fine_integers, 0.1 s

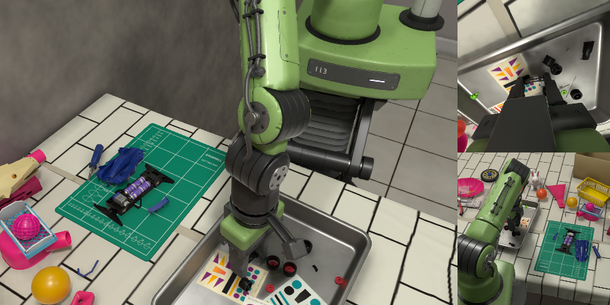R 475 -53 15, 0 0 -100, -91 41 0, 42. Camera 863 32 630, -69 -22 -69, -32 95 1
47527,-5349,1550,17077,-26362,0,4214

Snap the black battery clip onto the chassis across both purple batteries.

47515,-5359,2122,17091,-26380,9,3246
